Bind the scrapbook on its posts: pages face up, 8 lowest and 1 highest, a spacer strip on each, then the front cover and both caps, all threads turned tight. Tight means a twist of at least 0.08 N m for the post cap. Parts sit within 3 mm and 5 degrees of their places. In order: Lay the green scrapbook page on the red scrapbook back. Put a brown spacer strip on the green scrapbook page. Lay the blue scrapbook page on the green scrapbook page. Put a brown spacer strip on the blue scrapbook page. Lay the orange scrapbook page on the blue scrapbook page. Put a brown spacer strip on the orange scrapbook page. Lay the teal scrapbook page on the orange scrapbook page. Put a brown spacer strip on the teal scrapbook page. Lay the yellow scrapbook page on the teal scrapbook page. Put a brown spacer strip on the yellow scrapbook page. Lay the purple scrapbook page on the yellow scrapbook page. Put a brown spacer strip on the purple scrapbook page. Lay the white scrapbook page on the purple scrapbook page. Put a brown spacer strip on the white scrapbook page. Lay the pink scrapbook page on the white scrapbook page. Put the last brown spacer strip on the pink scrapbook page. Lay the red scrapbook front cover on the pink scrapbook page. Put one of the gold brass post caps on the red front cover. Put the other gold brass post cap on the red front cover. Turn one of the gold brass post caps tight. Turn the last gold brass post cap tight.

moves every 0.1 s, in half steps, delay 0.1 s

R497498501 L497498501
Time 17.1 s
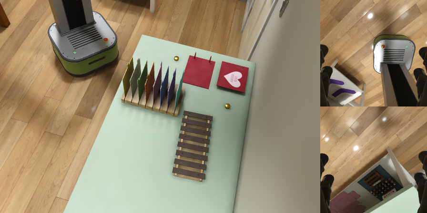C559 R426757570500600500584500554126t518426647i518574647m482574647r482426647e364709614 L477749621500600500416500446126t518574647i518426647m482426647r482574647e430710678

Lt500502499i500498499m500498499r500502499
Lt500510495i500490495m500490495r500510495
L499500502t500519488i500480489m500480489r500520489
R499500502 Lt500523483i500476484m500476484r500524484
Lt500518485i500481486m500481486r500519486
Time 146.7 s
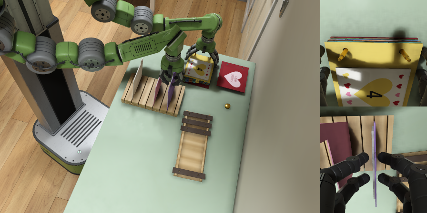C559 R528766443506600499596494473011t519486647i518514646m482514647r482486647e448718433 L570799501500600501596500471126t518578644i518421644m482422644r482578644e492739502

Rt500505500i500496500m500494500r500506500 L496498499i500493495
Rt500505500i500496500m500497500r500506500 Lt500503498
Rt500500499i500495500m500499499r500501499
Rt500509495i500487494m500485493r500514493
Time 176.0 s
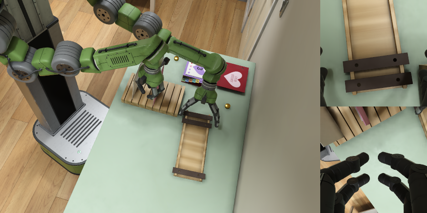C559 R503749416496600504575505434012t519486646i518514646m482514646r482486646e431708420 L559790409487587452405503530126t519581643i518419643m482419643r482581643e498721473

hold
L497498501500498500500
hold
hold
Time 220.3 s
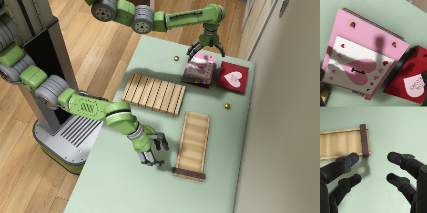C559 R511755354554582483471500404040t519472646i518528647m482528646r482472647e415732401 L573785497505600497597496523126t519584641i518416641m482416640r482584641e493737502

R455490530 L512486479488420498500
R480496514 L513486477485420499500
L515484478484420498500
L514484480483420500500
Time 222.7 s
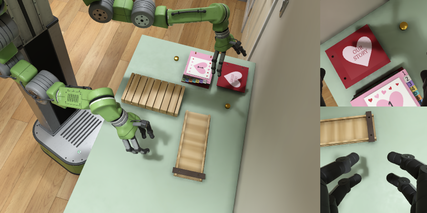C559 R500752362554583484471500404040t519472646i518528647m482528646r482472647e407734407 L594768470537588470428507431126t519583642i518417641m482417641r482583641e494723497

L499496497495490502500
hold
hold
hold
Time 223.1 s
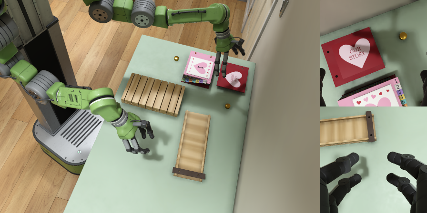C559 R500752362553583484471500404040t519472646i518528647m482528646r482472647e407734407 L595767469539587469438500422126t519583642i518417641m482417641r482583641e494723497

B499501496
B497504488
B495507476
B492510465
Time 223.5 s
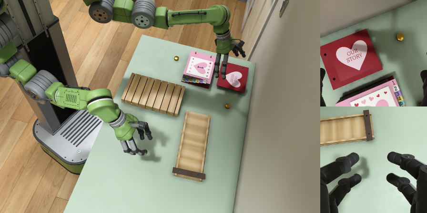C559 R497753360553583483469500405040t519472646i518528647m482528646r482472647e405734407 L595767465538587468435500424126t519583642i518417641m482417641r482583641e495723496

B490513455
B488515446
B487518438
L498498499 B485520432
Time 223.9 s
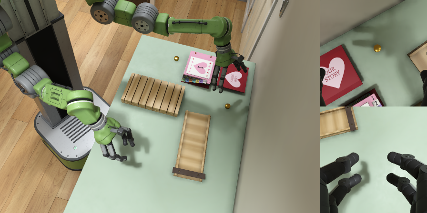C559 R479752354550583475455500411040t519472646i518528647m482528646r482472647e396734413 L591767443533587462425500434126t519583642i518417641m482417641r482583641e496723489

B484521427
B484522424
B484523422
R497498501 B484523423
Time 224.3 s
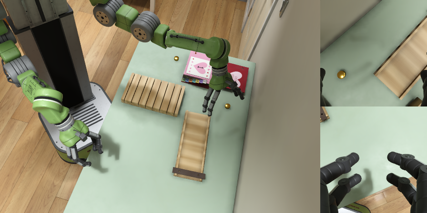C559 R450752349543583465436500423040t519472646i518528647m482528646r482472647e383734424 L579767410524587456412500452126t519583642i518417641m482417641r482583641e497723477

B484522424
B485521428
B486519433
B487517440
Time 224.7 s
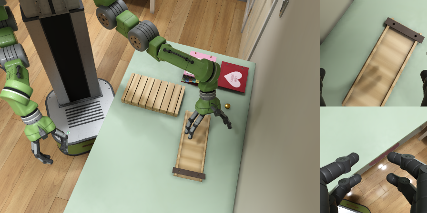C559 R421752350534583456421500439040t519472646i518528647m482528646r482472647e372734439 L560767381513587452404500474126t519583642i518417641m482417641r482583641e495723464

B489515448
B491512458
B493509467
B495506478
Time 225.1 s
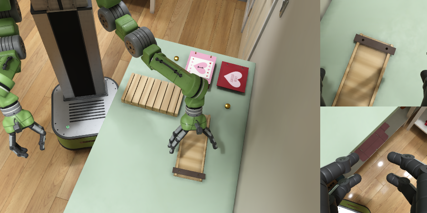C559 R402752355527583451412500452040t519472646i518528647m482528646r482472647e366734451 L544767364506587450401500488126t519583642i518417641m482417641r482583641e492723456

B498503489
hold
hold
hold
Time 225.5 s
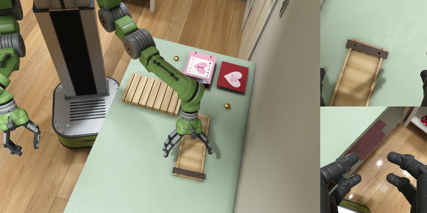C559 R398752356526583450411500454040t519472646i518528647m482528646r482472647e365734454 L541767361504587450400500491126t519583642i518417641m482417641r482583641e491723453

hold
hold
R499500504 L499498504
R497510501e501510496 L497508501e501510496
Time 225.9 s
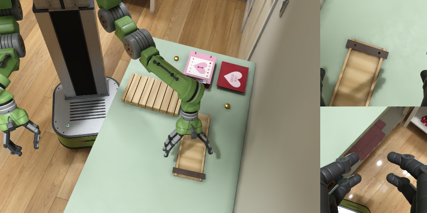C559 R398752356526583450411500454040t519472646i518528647m482528646r482472647e365734454 L541767361504587450400500491126t519583642i518417641m482417641r482583641e491723454

R497526501e501526496 L497524501e501526496
R497540501e501540498 L497540501e501538498
R497548501e500546500 L497548501e501544498
R497550501e500546500 L497548501e501546498
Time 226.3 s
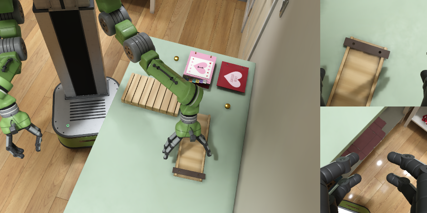C559 R398759356526583450411500454040t519472646i518528647m482528646r482472647e365740454 L541774361504587450400500491126t519583642i518417641m482417641r482583641e491728454

R499546502e501544498 L497544501e501544498
R499540502e501542498 L499540502e501542498
R497540503e501542498 L499540504e501542498
R497542503e501542498 L497540501e501542498
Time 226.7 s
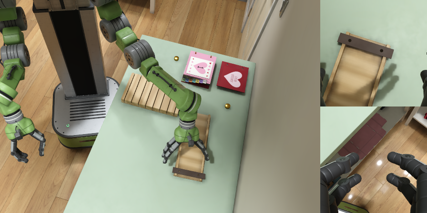C559 R398770356526583450411500454040t519472646i518528647m482528646r482472647e365750455 L541785361504587450400500491126t519583642i518417641m482417641r482583641e491738454

R497538501e501540496 L497536501e501540496
R499526502e503536493 L497526501e501536496
R499510502
hold
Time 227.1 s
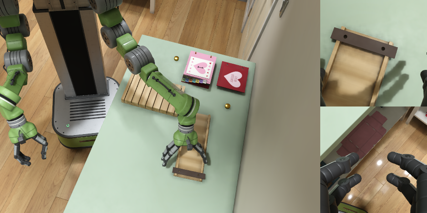C559 R398777356525583450411500454040t519472646i518528647m482528646r482472647e365758454 L541792361504587450400500491126t519583642i518417641m482417641r482583641e491747454

hold
R497502503
hold
L501500498500502500500
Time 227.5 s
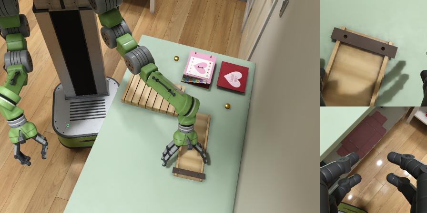C559 R398777356526583450411500454040t519472646i518528647m482528646r482472647e365759454 L541792361504587450400500491126t519583642i518417641m482417641r482583641e491747454

L508500479500514500500
L516500457500530500500
L520498448500534500500
L518500451500532500500
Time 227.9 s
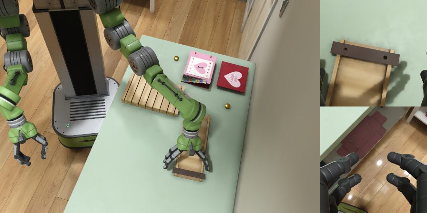C559 R398777356526583450411500454040t519472646i518528647m482528646r482472647e365759454 L543792355497587451400500506126t519583642i518417641m482417641r482583641e496742448

Re501498498 L513498464498524499500e538444455
Re501496498 L506494485498512499500e519474477
hold
hold
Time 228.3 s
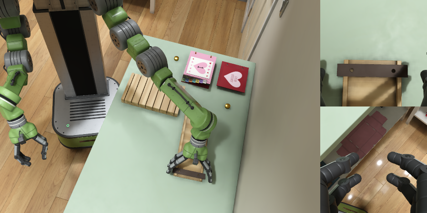C559 R398777356526583450411500454040t519472646i518528647m482528646r482472647e365759454 L546792348489587451402499520126t519583642i518417641m482417641r482583641e504731439

hold
L497498501
hold
L497506501
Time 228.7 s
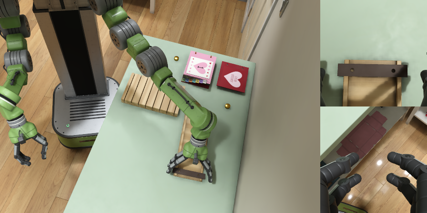C559 R398777356526583450411500454040t519472646i518528647m482528646r482472647e365759455 L546792348490587451402500520126t519583642i518417641m482417641r482583641e504731439

L499518504
L499528504
L499534502t500497501i500503502m500503502r500497502
L497526501499500497500t500492504i500509505m500509505r500491505
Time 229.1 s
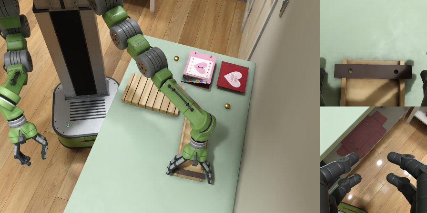C559 R398777356526583450411500454040t519472646i518528647m482528646r482472647e365759455 L546797348489587451402499520126t519583642i518417642m482417641r482583642e504732439

L497514503t500490504i500506503m500507503r500494503
L497506503t500497502i500507503m500507503r500493503
Lt500504499i500502501m500501501r500498501
Lt500501500i500504501m500498499r500501500
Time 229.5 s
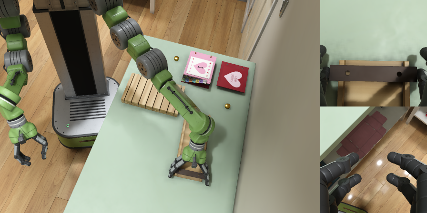C559 R398777356526583450411500454040t519472646i518528647m482528646r482472647e365759455 L546801348490587451402501520126t519576645i518425646m482424645r482576645e504733439

Lt500497502i500504501r500501500
Lt500493502
L497496503t500496502i500505502m500505503r500494503
Lt500494502i500510503m500512505r500488504
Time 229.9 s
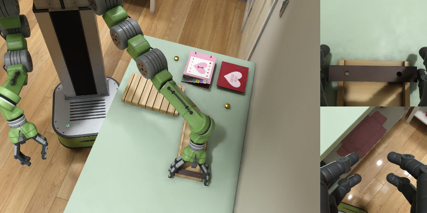C559 R398777356526583450411500454040t519472646i518528647m482528646r482472647e365759455 L546801348490587451402501520126t519573647i518429647m482422644r482577645e504734439

Lt500499500i500500499m500499500r500497501
Lt500499500i500503500m500504501r500493502
Lt500497501i500507502m500510503r500488504
L497490503t500493502i500513503m500516505r500483505
L496480505i500511503r500484505
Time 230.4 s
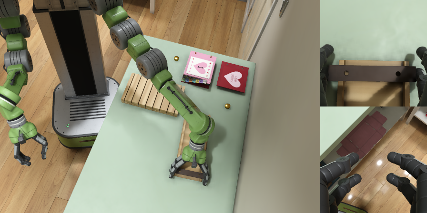C559 R398777356526583450411500454040t519472646i518528647m482528646r482472647e365759455 L546801348490587451402501520119t519570648i518435648m482423645r482574646e504734439

L499462519501506498500t500496501
L502444539500514496500
L508438571500530489500
L512444600500548483500
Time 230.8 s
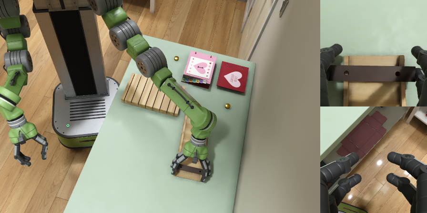C559 R398777356526583450411500454040t519472646i518528647m482528646r482472647e365759455 L546793352490587451403502525102t519563650i518445651m482424645r482573647e504735442

Re501498496 L516450617498562476500t500509497i500484496m500506502r500498500e504526557
L519456620499572470500t500508497m500507502e507520556
Re501502498 L524462620501576468500m500508502r500497500e509508550
L525466621503576469500m500508502r500495501e510500542
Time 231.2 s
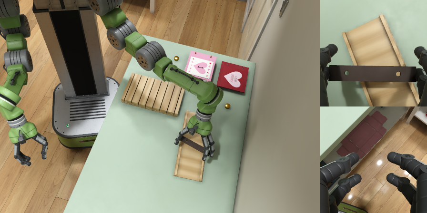C559 R398777356526583450411500454040t519472646i518528647m482528646r482472647e365758455 L550783375486588456424519562119t519569648i518435649m482425645r482575646e503740455

L527472621505578470500m500508503r500493502e512502541
L529474622507578470500m500508503r500492502
L529482624509578471500m500509503r500491503
L529484624510578472500r500491503
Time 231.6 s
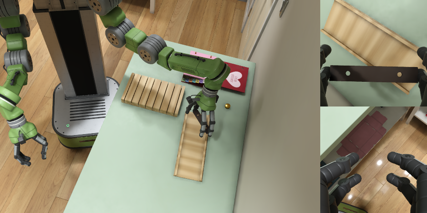C559 R398777356526583450411500454040t519472646i518528647m482528646r482472647e365759454 L556777401485593466476530592125t519571647i518430647m482426645r482575645e505741465

L529490624514578475500m500510503r500490503
L529494624515578478500m500511503r500489504
L526500625518578479500r500488504
L524504624522578482500m500512503r500488504
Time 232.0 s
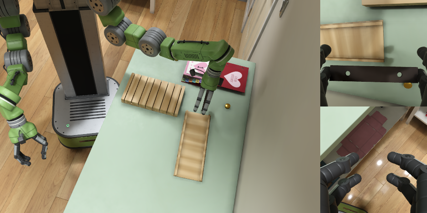C559 R398777356526583450411500454040t519472646i518528647m482528646r482472647e365759454 L562775428489598482536521591125t519571647i518430647m482426645r482575645e505740474

L522508625525576486500m500512504r500487505
L520512625528574487500m500513504r500486505
Re501502498 L518516624531574490500r500485505e477496528
L513518625534572495500m500514505r500485505e475506527
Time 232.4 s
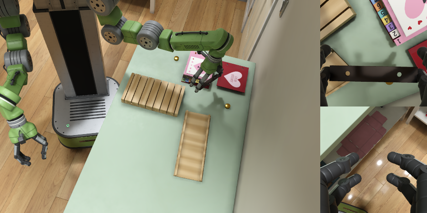C559 R398777356526583450411500454040t519472646i518528647m482528646r482472647e365759454 L568777456496600503581501558125t519571647i518430647m482426645r482574645e502739482

L511522626537570499500m500515505r500484505e476528525
L507528624540568502500m500516505r500484505
L504528621541564505500m500517505r500483505e471552521
L499530617541560509500m500518505
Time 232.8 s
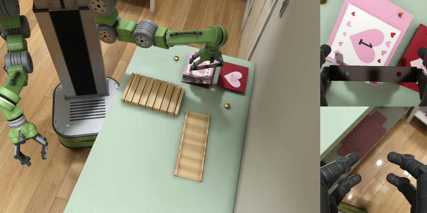C559 R398777356526583450411500454040t519472646i518528647m482528646r482472647e365760454 L571782483506596528599492508125t519571647i518430647m482425645r482574646e497745488

L499524589535546509500r500482505
L496516556524528505500m500519506
L498508529512514502500m500520506r500481505
Lm500521506
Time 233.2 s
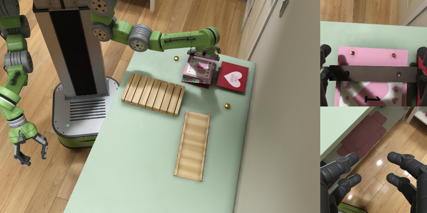C559 R398777356526583450411500454040t519472646i518528647m482528646r482472647e365760454 L571787503513588546596499474125t519571647i518430647m482426645r482573646e491755492

Lr500480505
Lm500522505
Lm500523505r500479505
hold
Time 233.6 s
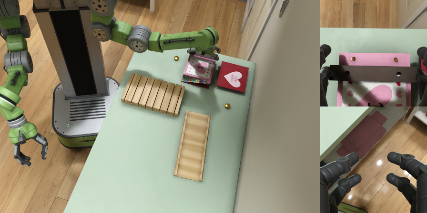C559 R398777356526583450411500454040t519472646i518528647m482528646r482472647e365760454 L571787504514587548596501472125t519571647i518430647m482426646r482573646e491756492

L501498509m500524505r500478505
L504498517
L506500524m500524506r500477506
L507504526502498501500m500525506r500476506
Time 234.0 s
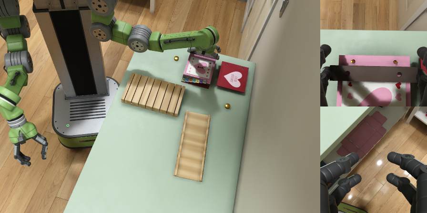C559 R398777356526583450411500454040t519472646i518528647m482528646r482472647e365760454 L572787505514587548596501472125t519571647i518430647m482427645r482574645e491756492

L505510521r500475506
L501512509m500526506
L497514501r500474506
L497514501t500502500i500497500m500525507r500476507
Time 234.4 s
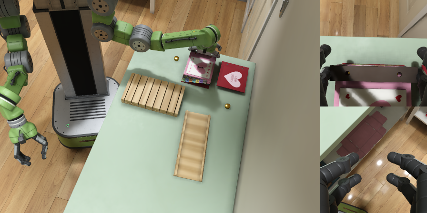C559 R398777356526583450411500454040t519472646i518528647m482528646r482472647e365760454 L573789509513586549596501473125t519571647i518430647m482427646r482574645e492757493

L497512501t500507497i500492497m500518506r500482506
L499508502t500512494i500487493m500511503r500490503
L497504501t500515492i500485491m500504500r500497500
L497500501t500510494i500489493m500501499r500499499
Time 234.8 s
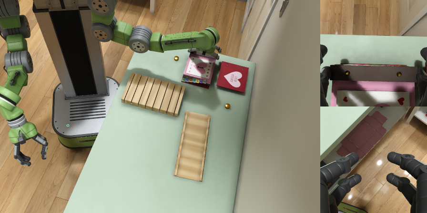C559 R398777356526583450411500454040t519472646i518528647m482528646r482472647e365760454 L573792509513586549596501473126t519578644i518423645m482426646r482574646e492759493

Lm500499498r500502498
Lm500496498r500504498
Lm500494497r500506497
Lm500491496r500508496
